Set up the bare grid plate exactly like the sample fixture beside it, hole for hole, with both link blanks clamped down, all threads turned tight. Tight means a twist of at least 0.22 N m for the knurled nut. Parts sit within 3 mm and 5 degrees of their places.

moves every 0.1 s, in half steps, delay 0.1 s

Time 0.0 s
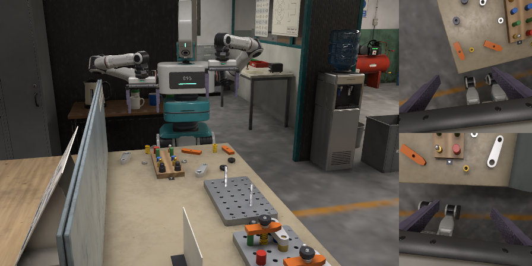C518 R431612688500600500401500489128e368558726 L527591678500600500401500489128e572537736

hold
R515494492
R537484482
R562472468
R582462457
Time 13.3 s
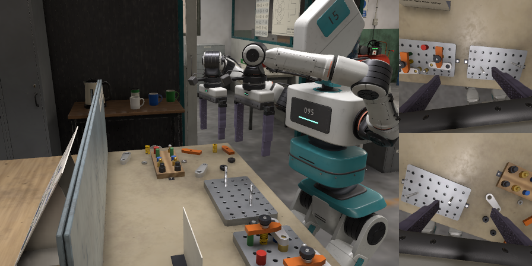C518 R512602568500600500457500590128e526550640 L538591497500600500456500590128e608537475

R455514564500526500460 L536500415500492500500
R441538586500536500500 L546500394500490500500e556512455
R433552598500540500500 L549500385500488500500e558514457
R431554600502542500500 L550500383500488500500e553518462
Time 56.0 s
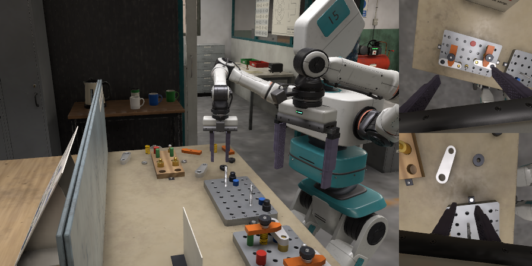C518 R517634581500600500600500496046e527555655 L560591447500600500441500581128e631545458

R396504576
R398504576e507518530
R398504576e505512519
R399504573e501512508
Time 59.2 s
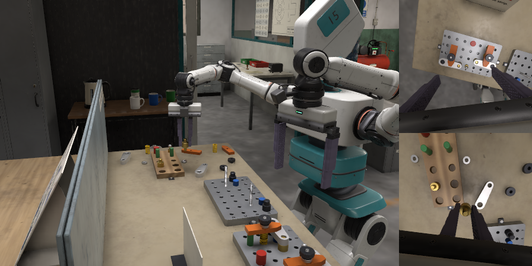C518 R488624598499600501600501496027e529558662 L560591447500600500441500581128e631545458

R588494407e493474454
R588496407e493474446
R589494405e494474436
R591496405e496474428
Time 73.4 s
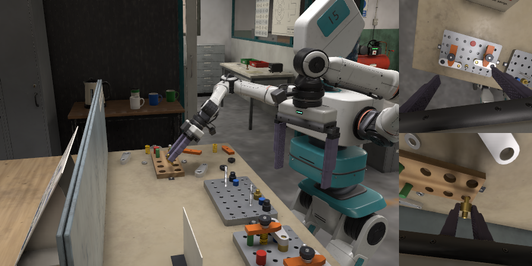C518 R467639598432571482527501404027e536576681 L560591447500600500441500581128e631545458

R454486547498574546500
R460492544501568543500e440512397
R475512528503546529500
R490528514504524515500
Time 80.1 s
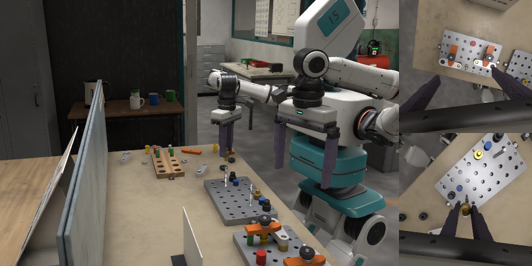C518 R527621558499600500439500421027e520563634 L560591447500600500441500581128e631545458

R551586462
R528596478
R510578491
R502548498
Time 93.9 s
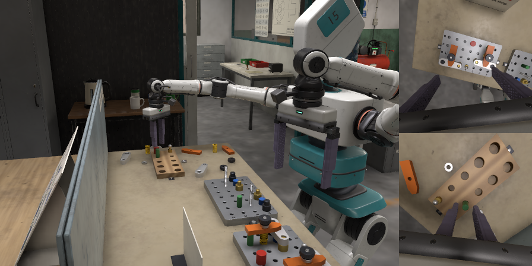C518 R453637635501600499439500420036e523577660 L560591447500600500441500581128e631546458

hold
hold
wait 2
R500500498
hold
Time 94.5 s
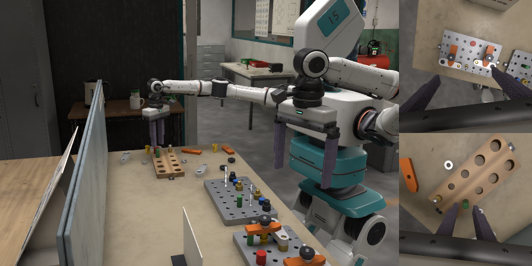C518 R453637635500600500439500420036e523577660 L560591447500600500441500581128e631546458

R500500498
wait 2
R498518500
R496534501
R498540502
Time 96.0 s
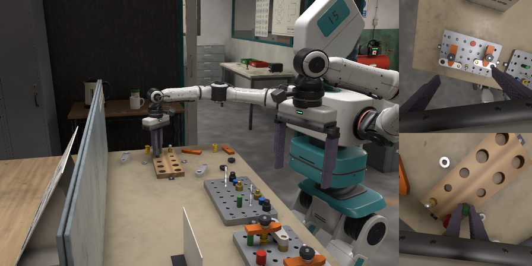C518 R452648635500600500439500420017e523582660 L560591447500600500441500581128e631545458

R500476500
R503454494e504476501
R521452473e507474509
R541464450
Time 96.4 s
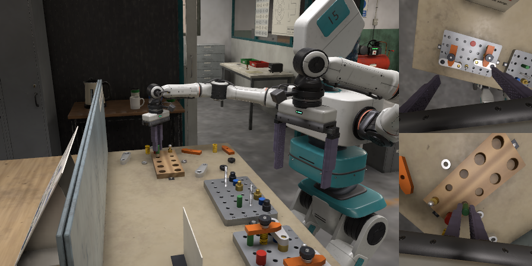C518 R453641634500600499439499421017e523579660 L560591447500600500441500581128e631545458

R561480425
R574490405
R582496396
R582498394
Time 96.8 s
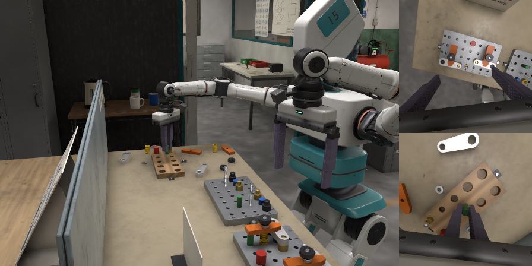C518 R467637616499600500439500420017e525577664 L560591447500600500441500581128e631545458

R582500394
R582500394e487490467
R582498394e485486457
R583498392
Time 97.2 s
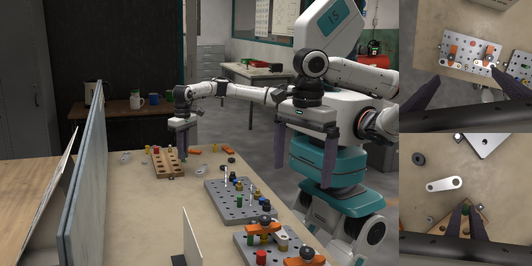C518 R485637593499600500439500421017e523576660 L560591447500600500441500581128e631545458

R580498394
R580498396
R580500398
R575502403
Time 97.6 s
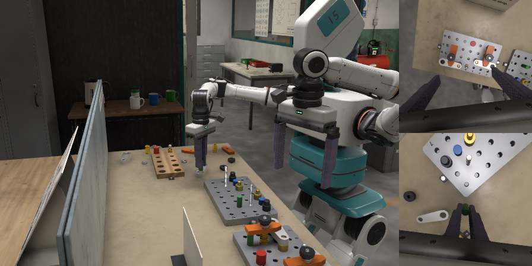C518 R504637570500600500439500421017e519574645 L560591447500600500441500581128e631545458

R557510426
R536518453
R518514479
hold
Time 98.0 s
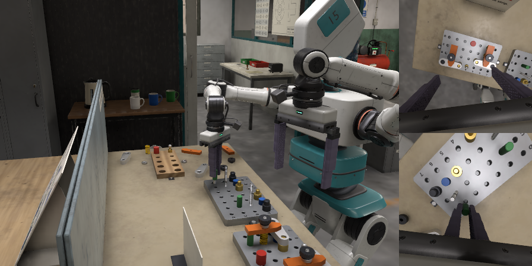C518 R515640556500600500439500420017e518574631 L560591447500600500441500581128e631545458

hold
hold
hold
R500508500
R500518500
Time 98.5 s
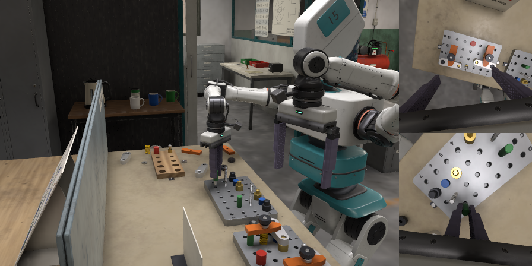C518 R515640555500600499439500420017e518574631 L560591447500600500441500581128e631545458

R500522500
R500522500
R500524502
R500524500
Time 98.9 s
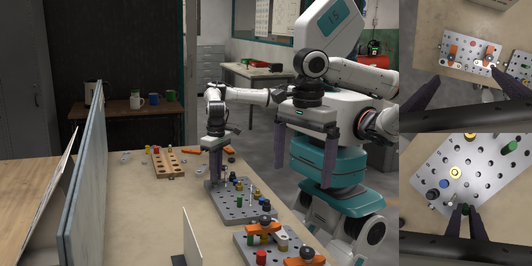C518 R515644556500600500439500421017e518576631 L560591447500600500441500581128e631545458

hold
R500502500
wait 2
R500502500500500500510
R500502500500500500509
hold
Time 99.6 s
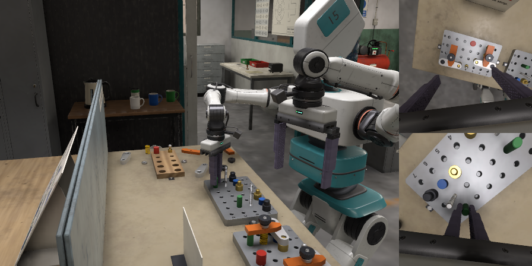C518 R515647556500600500439500420017e518578631 L560591447500600500441500581128e631545458

hold
hold
hold
R500484500e502482500
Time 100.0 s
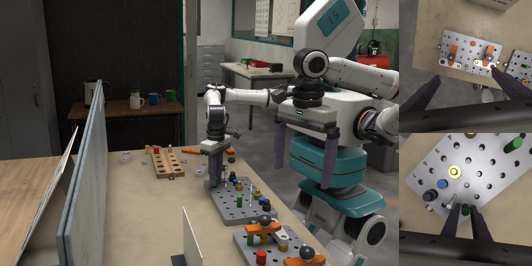C518 R515647556500600500439500420026e518578631 L560591447500600500441500581128e631545458

R500456500e503474496
R497440506500500500512e503472505
R491446515500502500500
R477462543
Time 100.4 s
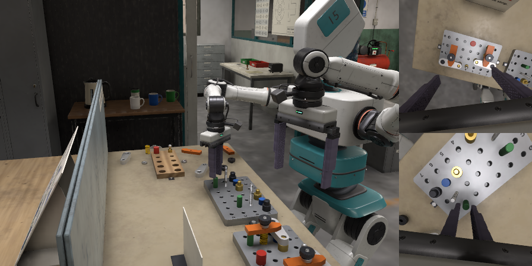C518 R514638557500600500439500421026e518573631 L560591447500600500441500581128e631545458

R461482579500502500500
R448494605
R442500616500502500500
R440500620502504500500
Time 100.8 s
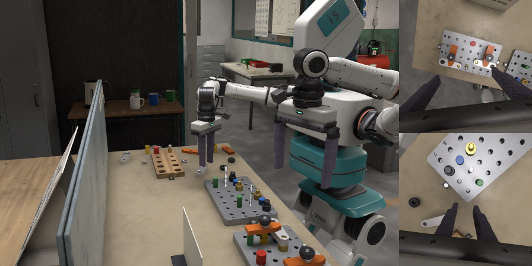C518 R505634575500600499438499422038e520572646 L560591447500600500441500581128e631545458

R439502622
R439502622500504500500
R439500622
R440500620502502500500e533502556
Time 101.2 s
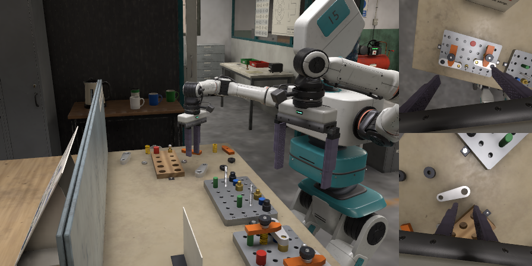C518 R491634602500600499436499423038e526576666 L560591447500600500441500581128e631545458

R440500620502504500500
R440500620502504500500
R440500620502504500500
R440502618
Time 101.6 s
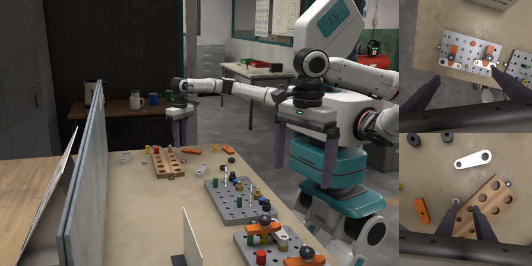C518 R478634629500600499434500425038e533577677 L560591447500600500441500581128e631546458

R443502612502502502500
R455508590502502502500
R471516556
R484516526
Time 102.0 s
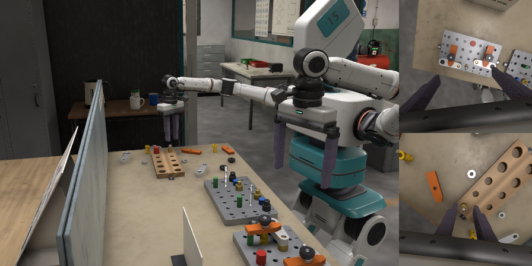C518 R467636650500600499433499426038e535579680 L560591447500600500441500581128e631546458

R493510507
R498502500502502500500
R500500500
hold
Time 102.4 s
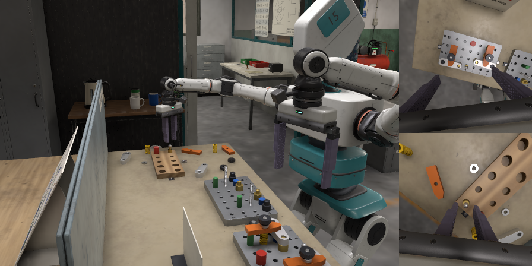C518 R466637652500600500432500426038e535579680 L560591447500600500441500581128e631546458

hold
R498522498
R496542497
R498548500
R500542500e502504502
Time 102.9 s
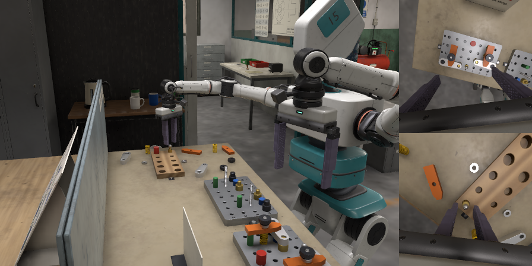C518 R465642652500600500432500427038e535581680 L560591447500600500441500581128e631546458

R500534500
R498526500500500502462
R500516500
hold
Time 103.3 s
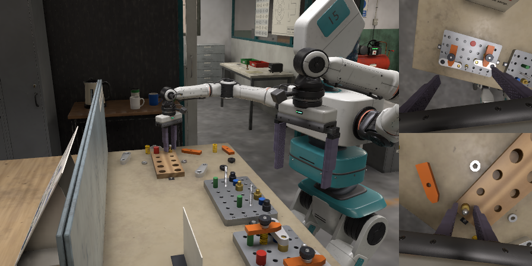C518 R465650652500600500432500427038e535582680 L560591447500600500441500581128e631546458

R500500500
hold
hold
R500496500
R500476500
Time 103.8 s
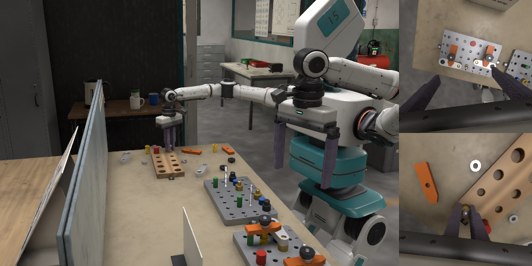C518 R465650652500600500432500427019e535582681 L560591447500600500441500581128e631546458

R503454494
R521450473
R539460448
R557472422
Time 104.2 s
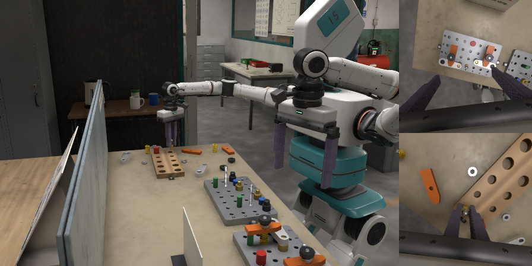C518 R468642648499600500432499427019e536580681 L560591447500600500441500581128e631546458

R573484403498500498500
R580488396
R580490396e486490484
R578490393e482486477
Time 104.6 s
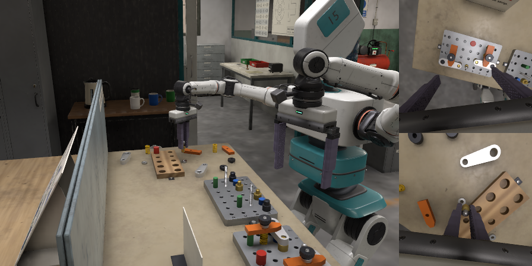C518 R484638627499600500432499427019e536580682 L560591447500600500441500581128e631546458

R581490392e475488467
R580492394e470488459
R580490394e466486448
R578490393e462482433
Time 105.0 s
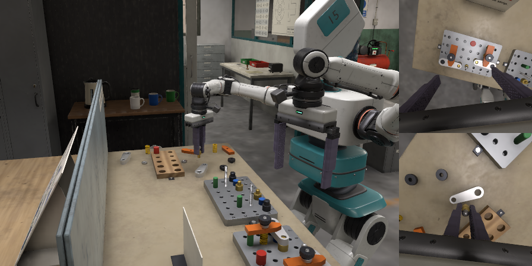C518 R502636604499600500432499427019e531577675 L560591447500600500441500581128e631545458

R578490393
R580490394
R580490394
R578490393
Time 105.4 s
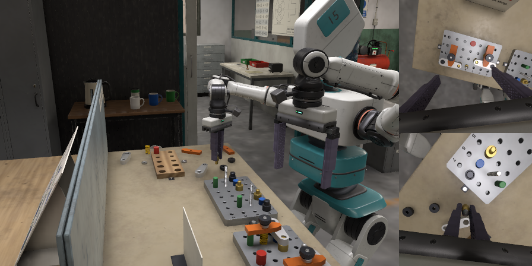C518 R519634581499600500432500427019e523573658 L560591447500600500441500581128e631545458

R578490393e482478390
R578492395e492474389
R578498397
R571514404
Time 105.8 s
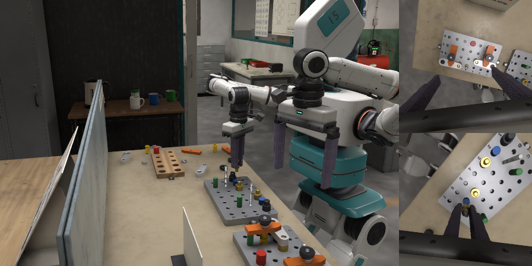C518 R537632558500600500432500427019e519568634 L560591447500600500441500581128e631545458

R560534419
R537548449
R516550478
R503532494
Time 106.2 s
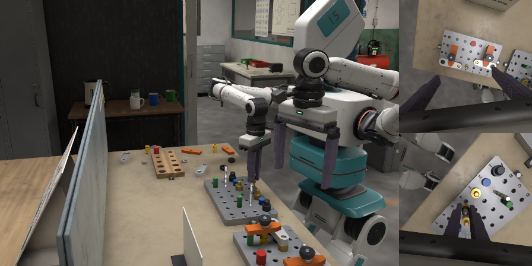C518 R548640543500600500432500427019e521569613 L560591446500600500441500581128e631545458

R500510498
hold
hold
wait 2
R500500502
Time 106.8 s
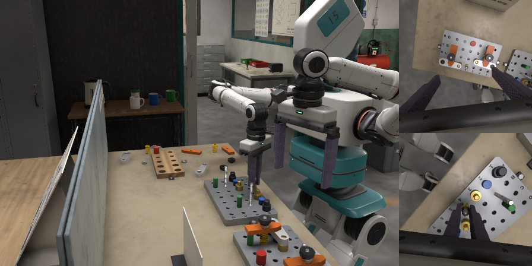C518 R548643542500600499432499427019e521571613 L560591447500600500441500581128e631546458

hold
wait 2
R500508500
R500516500
R502522500
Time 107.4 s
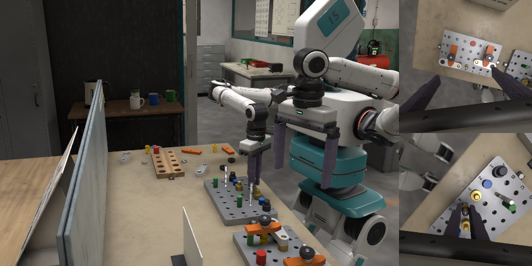C518 R548643543500600499432500427019e521572613 L560591447500600500441500581128e631546458

R500524500
R500524500
R500520500
R500512500
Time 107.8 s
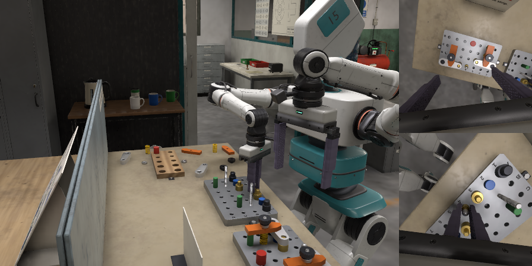C518 R548649543500600500432500427019e520574612 L560591447500600500441500581128e631546458

hold
hold
R500506500500498500510
R500506500500498500509
R500506500500500500500
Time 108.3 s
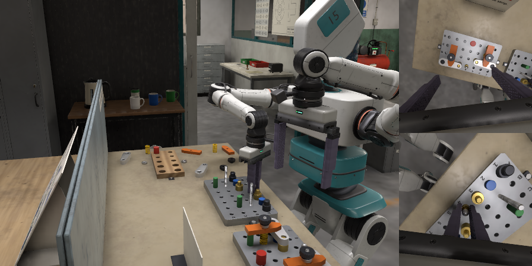C518 R548649543500600499432499426019e520575612 L560591447500600500441500581128e631546458

hold
hold
hold
R500494500
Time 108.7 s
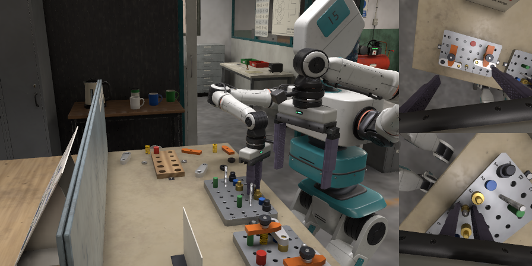C518 R548650543500600500432500426028e520575612 L560591447500600500441500581128e631546458

R500470500
R500442500
R495418503
R488408512500500500516
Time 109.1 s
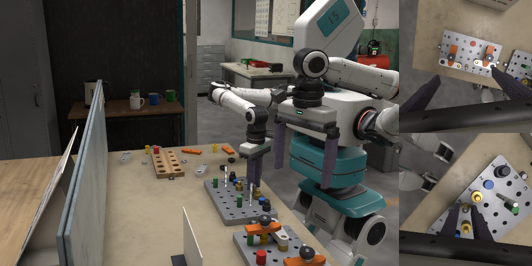C518 R548644543500600499432499426028e521572613 L560591447500600500441500581128e631546458

R468424535
R443448562
R426476581
R416496592
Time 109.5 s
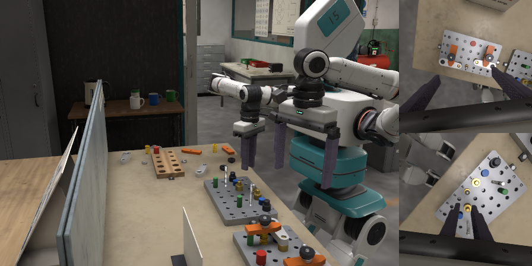C518 R541627550500600499432499426028e520565623 L560591447500600500441500581128e631546458

R413508595
R413510595
R413512595
R411512595
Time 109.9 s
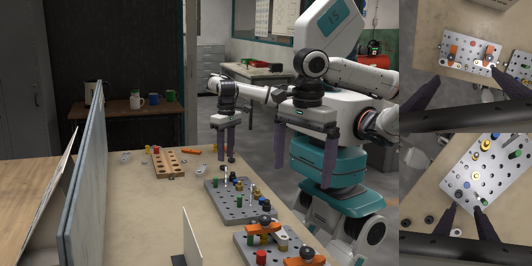C518 R522628571500600499433499426044e520569646 L560591447500600500441500581128e631546458

R412510593e523510571
R412510593
R414510593
R413512595
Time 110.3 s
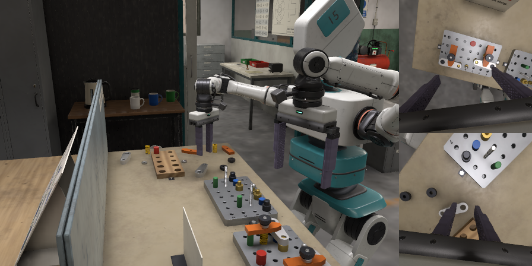C518 R503630592500600499433499426044e525573663 L560591447500600500441500581128e631545458

R413510595
R412510593
R412510593
R411510595
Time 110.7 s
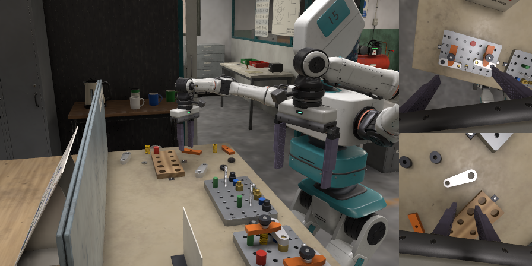C518 R483632613501600499433500426044e529576672 L560591447500600500441500581128e631545458

R412510593
R412510591e487498482
R412510589e484494471
R417512586
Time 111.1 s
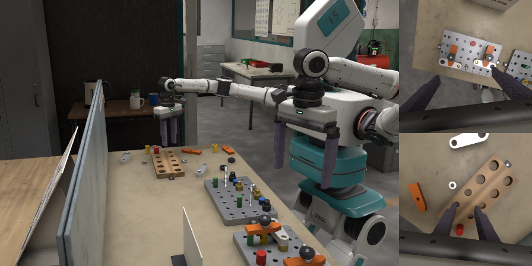C518 R464635634501600499432500426044e528577671 L560591447500600500441500581128e631545458

R437518565
R457524538
R477514515
R491504503
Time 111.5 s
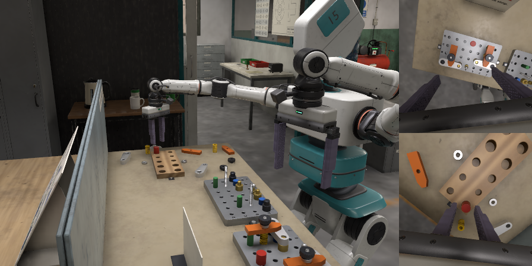C518 R451639649501600498432499426044e524578662 L560591447500600500441500581128e631545458

hold
R498500498
R498504498
R498522498
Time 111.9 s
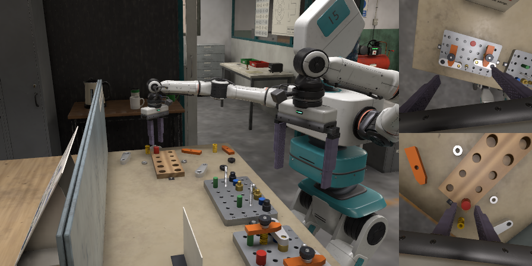C518 R450639649500600499433499426044e524578661 L560591447500600500441500581128e631545458

R498542498
R500544500
R500534500500500500460
R500518500500500500460
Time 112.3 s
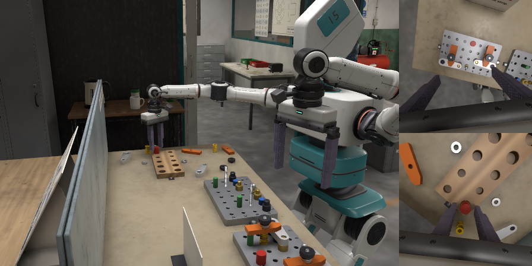C518 R449647649500600499432499426044e524581661 L560591447500600500441500581128e631545458

R500506498500500500460
R500500500500500500468
hold
hold
R500494500
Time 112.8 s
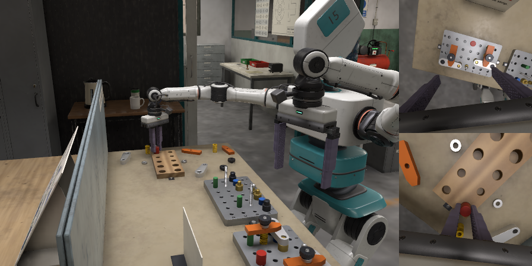C518 R449649649500600499432500426025e523582661 L560591447500600500441500581128e631545458

R500474498
R503454492
R519450469
R536460441
